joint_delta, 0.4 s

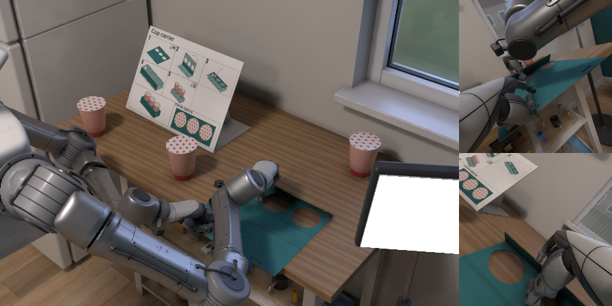R joints 32 48 -48 101 15 -37 48, 717 -214 27, 36 14 -92, 86 34 39, 18, tips 16 27 122, 18 74 122, 7 47 83, -11 43 71. L joints 49 7 -91 100 -11 -83 104, 490 -206 -18, 27 -25 -93, -94 16 -32, 0, tips 27 -85 103, 32 -122 130, 5 -43 70, -11 -41 63. Torso joints 691. Base. Camera -255 -1077 1108, 56 58 -59, 72 -70 0

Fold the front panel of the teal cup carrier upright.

R614538411505709371452496t500500500i501492498m500500498r500500500 L498496503487538506489500t499504504i493536507m500500499r500500500 T499 B500500500
